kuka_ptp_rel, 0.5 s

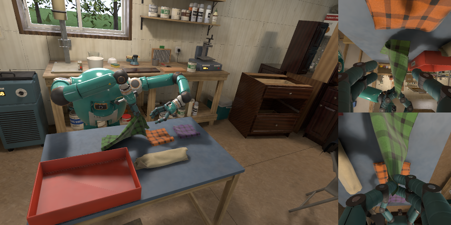R joints 131 30 -58 82 101 -88 -98, 476 147 181, -1 38 -92, -100 -3 0, 0, tips 0 -5 142, 12 7 145, -12 6 145. L joints 73 107 -43 104 -19 67 7, 463 263 128, 1 -84 -54, 100 1 0, 59, tips 0 39 145, 12 -37 146, -12 -37 147. Torso joints 316. Base. Camera 1376 -113 689, -79 40 -46, 40 91 11

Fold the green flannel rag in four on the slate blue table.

R: PTP_REL {A1 -0.43, A2 0.94, A3 0.88, A4 1.19, A5 0.69, A6 0.83, A7 0.55}
L: PTP_REL {A1 -0.34, A2 -0.90, A3 -0.34, A4 -0.13, A5 -0.10, A6 -0.60, A7 -0.48}
L: GRIP(59.3)
SET_torso({t1 3.2})
